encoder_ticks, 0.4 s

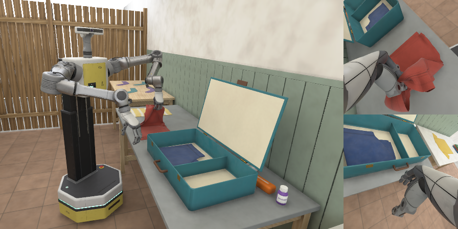R joints 71 63 -78 97 69 -63 55, 710 -303 183, -26 0 -97, 97 0 -26, 79, tips 11 3 134, 25 99 135, 7 98 135, -11 100 132. L joints 88 76 -107 131 76 -53 39, 493 276 171, -37 28 -88, -71 53 47, 4, tips 15 -25 133, 23 -45 132, 6 -47 133, -11 -51 131. Torso joints 757. Base. Camera 1449 -1189 685, -46 84 -30, 87 49 5
2851,2759,1164,3148,2831,1331,2677,79,11,3,134,25,99,135,7,98,135,-11,100,132,3053,2910,836,3538,2912,1441,2489,4,15,-25,133,23,-45,132,6,-47,133,-11,-51,131,757,0,0,2048

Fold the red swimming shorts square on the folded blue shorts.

2852,2760,1165,3148,2832,1329,2676,79,11,3,134,25,98,135,7,99,135,-11,100,132,3078,2848,822,3481,2972,1426,2472,0,18,-62,119,18,-28,122,6,-38,128,-11,-51,131,756,0,0,2048
